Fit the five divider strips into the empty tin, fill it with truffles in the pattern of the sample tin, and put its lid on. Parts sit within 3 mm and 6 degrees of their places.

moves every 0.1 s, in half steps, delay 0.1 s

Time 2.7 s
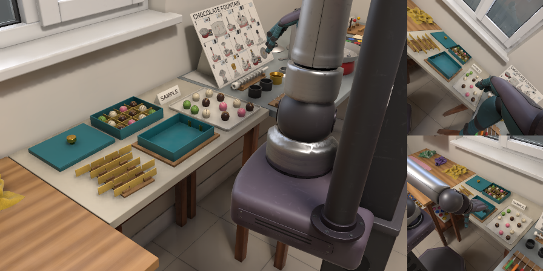C531 R559595522500600500414500551096t515488623i521606624m504606625r487607622l472604602e554507437

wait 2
Ri501500500r500489501l500498501
Ri502500500m501500500r500458494l502476507
Rm502500500r502436467l506446496
Rm502500500r503448447l507438468
Ri501500500r502475456l504461454
Rl502488462
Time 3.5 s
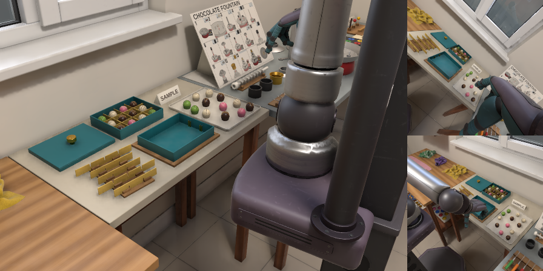C531 R559595522500600500414500551096t515488623i523606624m506606625r489543592l477551599e554507437

Rl500500484
Rt500501500i500499500m500499500r500501495l501501494
R486506495t500512501i500485501m500488500
R463514488502502499500i500485501
R429528476504504499500t500514501i500487500m500488500
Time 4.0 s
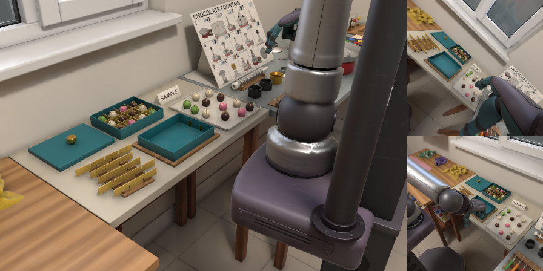C531 R559595522500600500414500551096t515491624i524601625m506603625r490540567l479539560e554507437

R402540466506506498500t500512500i500489500m500488500
R382550459509506498500t500513500i500488500m500488500
R372554456509506498500t500513500i500488500m500488500
R368556454509508498500t500512500i500488500m500488500
R368556454509508498500t500510500i500488500m500488500
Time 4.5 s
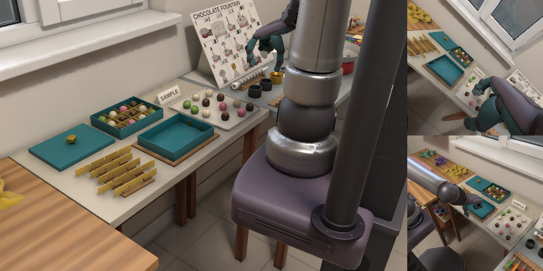C531 R539603516501600504416499554055t515512624i524579625m506583625r490540567l479539559e550506428

R368556454509508498500t500509500i500488500m500488500
R368556454509508498500t500509500i500488500m500488500
R369556456509506498500t500510500i500494500m500488500
R369554456509506498500t500510500i500496500m500494500
R391546462507506500500t500504500m500496500
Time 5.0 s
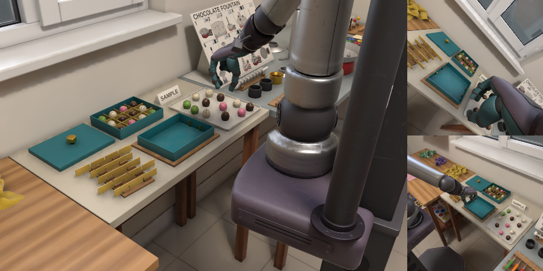C531 R512615507503599510419497558022t515526625i524562626m506564626r490540567l479539559e550506424

R424530472t500504500
R455518484503504500500t500506498i499495499m500495498r500500499l500500499
R470510490t500502499i500499499m500499499l500499500
R475508494t499500500i500501500
R477512492502500499500t500498501i501502501m500502501l500500501e504502525
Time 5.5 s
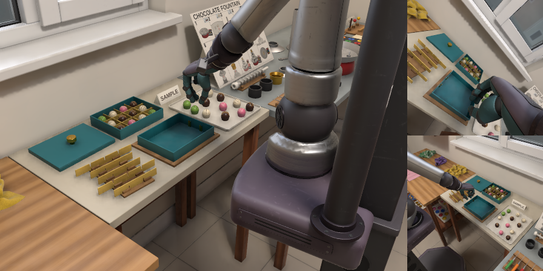C531 R495622501504599513421495561008t515535623i523558625m506558624r490540566l479539559e550506431

R478514491e513502538
R478512491502502499500e528504547
R477506492e530506547
R474504492501502502500e528506547
R462510489504502502500e522512563
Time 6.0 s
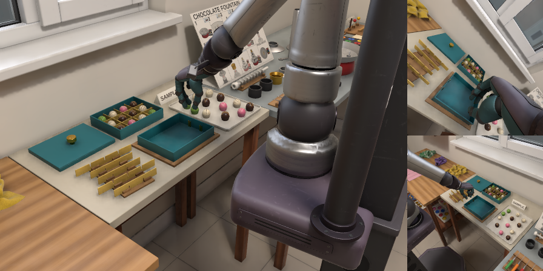C531 R491624500506599514421496561012t515533624i524560626m506560625r490540566l478539560e553507438

R432526476506504501500e514528615
R400540467507504500500e487548662
R376550458507506500500e446566681
R368554457507506500500e404578665
R368556454509508498500e372586633
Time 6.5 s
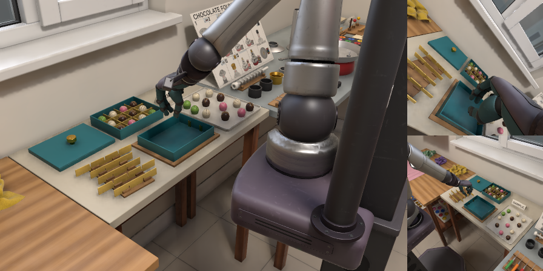C531 R476630495506598517423494563012t515533624i524560626m506560625r490540566l478539560e553513462

R368556454509508498500e354588599
R370556453510508497500e346590571
R370556453509506498500
R372556453509506498500
R379554456509506498500
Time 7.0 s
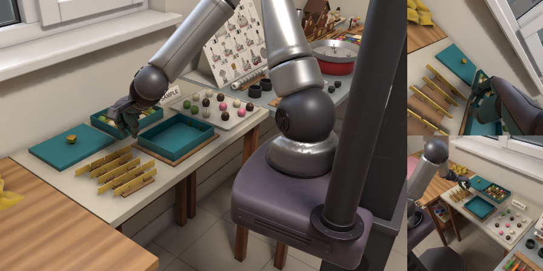C531 R448641486508597522426491567012t515533624i524560626m506560625r490540566l478539560e525531484

R398544464507506500500
R424532472504504499500
R458516484503502500500
R482506493
hold
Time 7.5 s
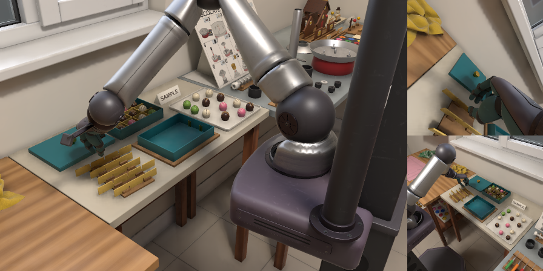C531 R428650480511596526429489569012t515533624i524560626m506560625r490540566l478539560e503544483

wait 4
R503498500
R503496500
hold
hold
R503498500
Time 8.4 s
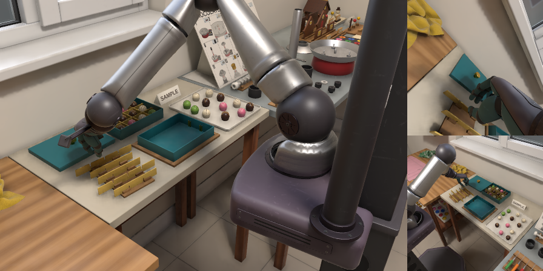C531 R428650479510596526429489569012t515533624i524560626m506560625r490540566l478539560e502545482

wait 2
R503516500
R503534500e483528510
R503546500
R503544500
R503528500
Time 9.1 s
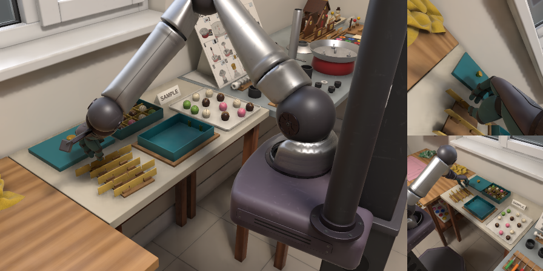C531 R428654480510596526429489569012t515533624i524560626m506560625r490540566l478539560e500548483

R503514500
hold
hold
hold
Rt500505500i500493500m500495500
hold
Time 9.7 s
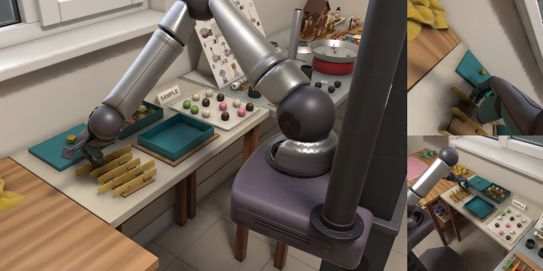C531 R428658480510596526429489569012t515533624i524560626m506560625r490540566l478539560e499550484

Rt500505500i499492499m500495500
Rt500505500i499495499m500495500
R503494500t500505500m500495500
R503474500t501508497i499495498m500497498
R504448502t503524488i497487494m499490493r500501498l501500498
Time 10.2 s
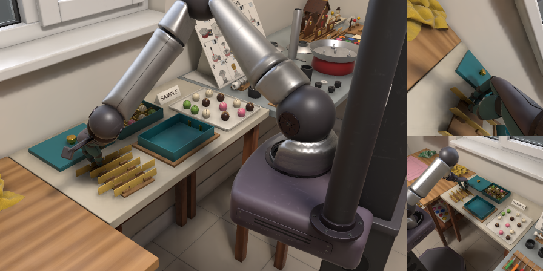C531 R428658480510596526429489569000t515539625i524553626m506553626r490540566l478539560e499550484

R519422508t505538477i495480489m499483488r500500497
R539412518t506540474i494478488m499481487l501500497e569434496
R572434536500496500500t507539475m499481488r500500497e589436506
R602468553500494500500t507538476r500500497l501500497e601444514
R626496565500492500500e605452516
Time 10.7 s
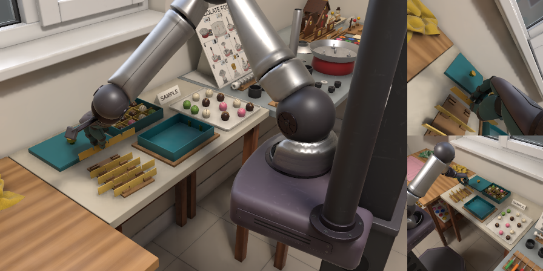C531 R433645482510596526428488569000t515542623i523552625m505553624r490540563l479539557e509540483

R634508569500494500500r500500497l500500498e606460515
R636512568500494500500l500500498e608466511
R636514568500494500500e609472508
R635514566500492500500r500501498l500501498e611476504
R631512564e610480503
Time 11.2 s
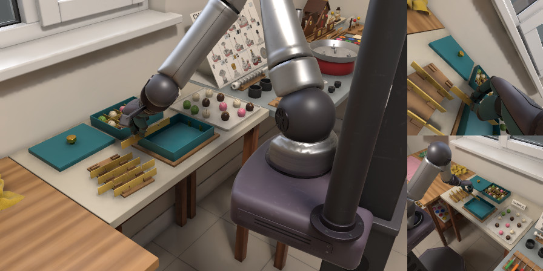C531 R459646496508596527425488565000t515542623i523552625m506553624r490540559l479539554e531531486

R611510554500494500500e596488501
R587508542r500501498l500501499e576492498
R552504526e546496498
R526502511500498500500
Rr499502499l500501499
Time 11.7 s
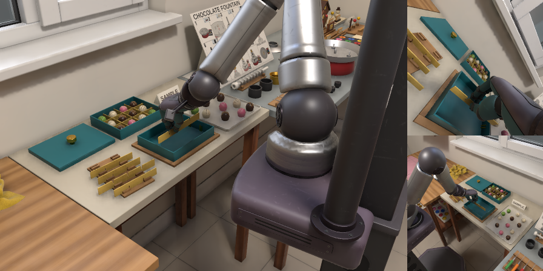C531 R480648507507596527423488562000t515542623i523552625m506553624r490541557l478541552e549528486

hold
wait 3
Rm498482489r500496502l502497503
hold
Rr500496502l502497503
Rr500498501
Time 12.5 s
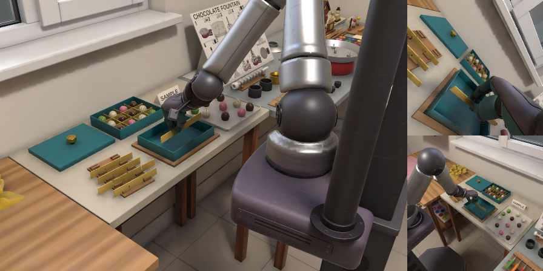C531 R481648507507596527422488562000t515542623i523552625m506553624r490540558l479540553e550528486

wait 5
R503502500502500499500
R503506500504500499500
R504510502507502500500
R503512500
R503514500
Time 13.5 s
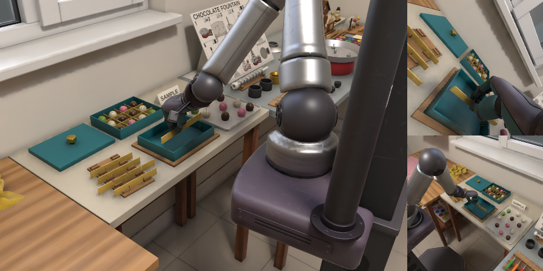C531 R481649508507595529422487562000t515542623i523552625m506553624r490538559l479538554e550529487

R502512499
R500508497
R499504496
hold
R499502496500500503500
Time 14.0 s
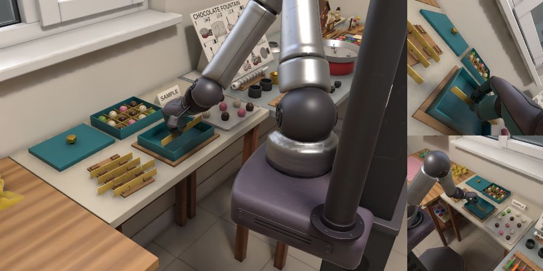C531 R481651508508595530423486562000t515542623i523552625m506553624r490538559l479538554e549532490

R500502497498500504500
R502504499495500504500
R503506500495500504500
R503508500495500504500
R503510500
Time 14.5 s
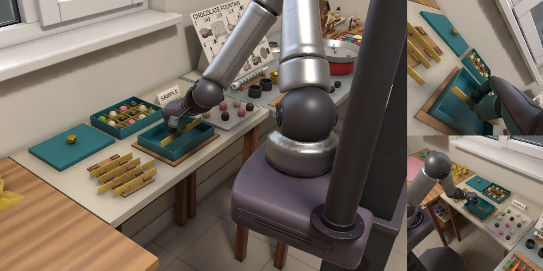C531 R481652507506596528423486562000t515542623i523552625m506553624r490538559l479538554e550533491

R502512499
R500514500
R500514500
R500514500
R502514499
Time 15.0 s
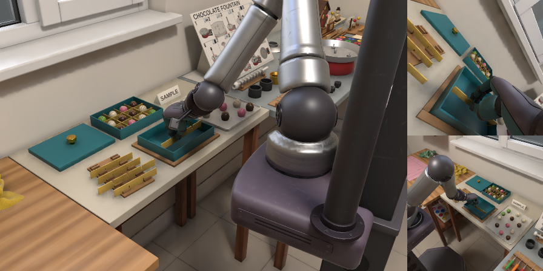C531 R481655507505596527423486563000t515542623i523552625m506553624r490538559l479538554e550536494

R502514499e505520516
R502514499e505520516
R502512499e504516515
R502510499
R502508499
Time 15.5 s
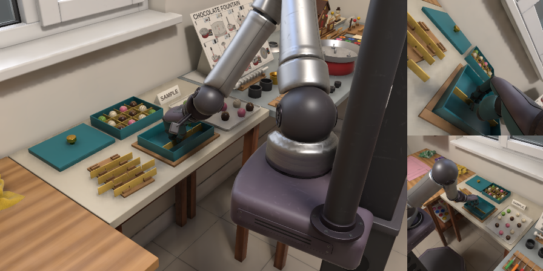C531 R481658507505596527423486563000t515542623i523552625m506553624r490538559l479538554e550539497

R502506499
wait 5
R500500497
hold
hold
hold
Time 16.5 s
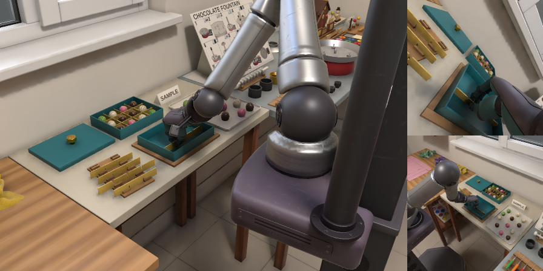C531 R481659507505596527423486563000t515542623i523552625m506553624r490538559l479538554e549541498

Rt505530484i496483492m498486492l500500501
Rt501511496i499494498m499495498l500500501
Rt500499500i500501500m499501500l501500500
Rt500497500i500503500m498503500l501500500
Rt500495500i500505500m500505500
Rt500494500i500507499m500506500r500501503l500500502
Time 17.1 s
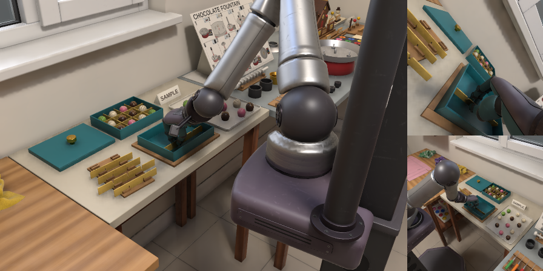C531 R481659507505596527423486563000t515539624i523554626m507555625r490538559l479538554e549541498

Rt500495501i500506500r500500503
Ri500503500r500502506l500501504
R502494499
R500476497l500501503
R499452496
